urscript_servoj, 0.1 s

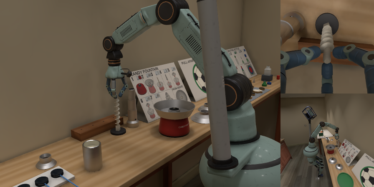R joints -4 27 84 -1 61 -61, 536 33 996, 0 0 -100, 42 91 0, 20, tips 0 -20 144, 15 9 143, -15 8 143. Torso joints 255. Base. Camera -422 921 1369, 64 -72 -27, -75 -66 -3
servoj([-0.0617, 0.4641, 1.4606, -0.0097, 1.0639, -1.0698])
rq_move(218)
set_thumb([0.000, -0.020, 0.144])
set_index([0.015, 0.009, 0.143])
set_middle([-0.015, 0.008, 0.143])
set_torso([0.255])
set_base([0.000, 0.000, 0.0000])

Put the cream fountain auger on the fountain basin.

rq_move(205)
set_thumb([0.000, -0.021, 0.146])
set_index([0.016, 0.010, 0.146])
set_middle([-0.017, 0.009, 0.146])
